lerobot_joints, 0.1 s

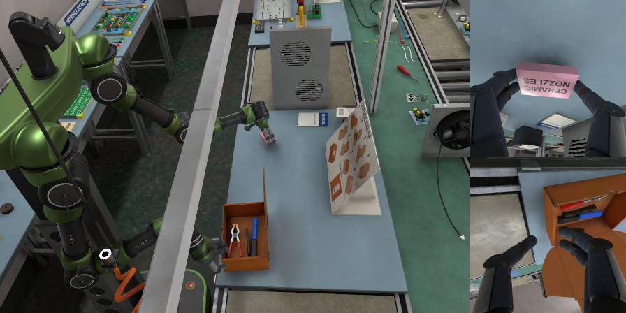R joints -19 -20 129 -33 -92 -67, 422 -158 142, 47 23 -85, -6 97 23, 35, tips 0 -26 146, 12 25 147, -12 26 147. L joints 27 30 55 -40 -70 -82, 607 561 48, 25 8 -97, -36 93 -2, 80, tips 0 47 145, 12 -50 146, -12 -50 146. Torso joints 713. Base. Camera 595 -920 1342, -8 72 -69, 99 0 -11
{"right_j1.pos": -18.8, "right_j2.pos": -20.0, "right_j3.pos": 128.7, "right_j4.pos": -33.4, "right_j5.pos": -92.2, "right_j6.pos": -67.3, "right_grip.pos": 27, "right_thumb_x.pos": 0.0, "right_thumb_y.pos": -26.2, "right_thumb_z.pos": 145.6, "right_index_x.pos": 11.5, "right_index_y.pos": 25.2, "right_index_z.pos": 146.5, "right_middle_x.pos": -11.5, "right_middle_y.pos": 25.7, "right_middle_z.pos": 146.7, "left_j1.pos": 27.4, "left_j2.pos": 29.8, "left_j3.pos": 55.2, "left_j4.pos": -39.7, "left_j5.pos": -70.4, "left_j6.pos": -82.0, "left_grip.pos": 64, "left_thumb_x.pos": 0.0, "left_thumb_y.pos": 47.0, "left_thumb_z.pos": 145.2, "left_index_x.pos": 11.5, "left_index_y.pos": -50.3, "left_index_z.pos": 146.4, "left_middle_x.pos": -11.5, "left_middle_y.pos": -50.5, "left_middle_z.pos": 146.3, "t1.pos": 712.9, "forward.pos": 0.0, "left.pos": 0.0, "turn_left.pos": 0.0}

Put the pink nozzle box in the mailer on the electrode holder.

{"right_j1.pos": -18.7, "right_j2.pos": -20.0, "right_j3.pos": 128.7, "right_j4.pos": -33.4, "right_j5.pos": -92.1, "right_j6.pos": -67.3, "right_grip.pos": 28, "right_thumb_x.pos": 0.0, "right_thumb_y.pos": -26.5, "right_thumb_z.pos": 145.6, "right_index_x.pos": 11.5, "right_index_y.pos": 25.3, "right_index_z.pos": 146.5, "right_middle_x.pos": -11.5, "right_middle_y.pos": 25.8, "right_middle_z.pos": 146.6, "left_j1.pos": 26.0, "left_j2.pos": 24.2, "left_j3.pos": 68.0, "left_j4.pos": -36.4, "left_j5.pos": -74.0, "left_j6.pos": -91.5, "left_grip.pos": 52, "left_thumb_x.pos": 0.0, "left_thumb_y.pos": 40.0, "left_thumb_z.pos": 145.3, "left_index_x.pos": 11.5, "left_index_y.pos": -43.6, "left_index_z.pos": 146.5, "left_middle_x.pos": -11.5, "left_middle_y.pos": -44.9, "left_middle_z.pos": 146.4, "t1.pos": 712.8, "forward.pos": 0.0, "left.pos": 0.0, "turn_left.pos": 0.0}
